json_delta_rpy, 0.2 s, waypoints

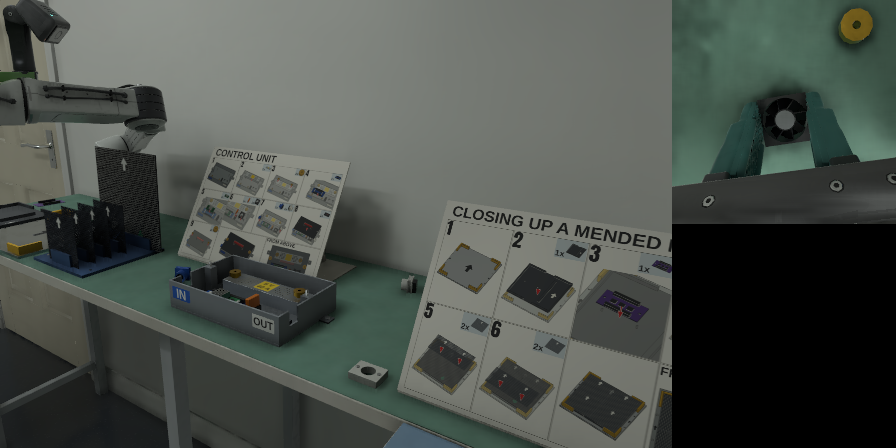R 687 358 26, 33 -26 -91, -63 -78 0, 39. Base. Camera 531 -1189 452, 44 85 -29, 89 -45 1

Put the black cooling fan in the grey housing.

{"arm": {"position": {"x": 0.1, "y": 0.0, "z": 50.0}, "rotation": {"roll": 0.2, "pitch": -0.1, "yaw": 0.0}, "grip": 0.00}, "base": {"forward": -0.1, "left": 0.4, "turn_left": 0.0}}
